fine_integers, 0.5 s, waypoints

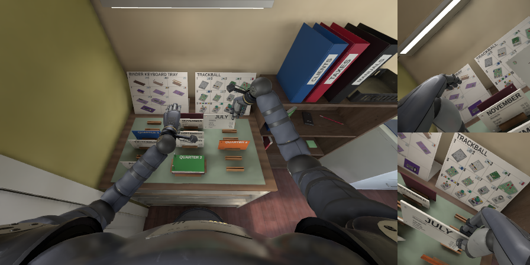R 588 -175 210, -25 18 -95, 97 -2 -26, 0, tips 15 38 124, 21 52 126, 4 52 125, -13 47 122, -27 49 110. L 578 104 198, 61 -1 -79, -79 1 -61, 96, tips 15 19 119, 21 -113 120, 4 -114 122, -12 -113 118, -28 -111 98. Base. Head 0 54. Camera 124 1 716, 58 0 -81, 0 -100 0
58843,-17452,20981,-20441,-19623,807,0,1543,3781,12421,2104,5224,12578,436,5235,12545,-1284,4723,12201,-2747,4894,10957,57769,10431,19755,-18304,18570,-6361,9600,1534,1923,11897,2064,-11272,11980,383,-11354,12157,-1220,-11336,11803,-2809,-11091,9769,0,0,0,13,9493

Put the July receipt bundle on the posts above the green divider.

60666,-8306,21744,-19251,-18139,3218,10,1623,5005,11995,2024,4358,12249,384,4820,12338,-1281,4789,12198,-2746,4954,10950,56216,-255,20559,-16003,16221,-8945,9600,1537,1971,11894,2060,-11274,11978,390,-11273,12202,-1242,-11306,11823,-2814,-11102,9793,-4,-1,-1,16,9492
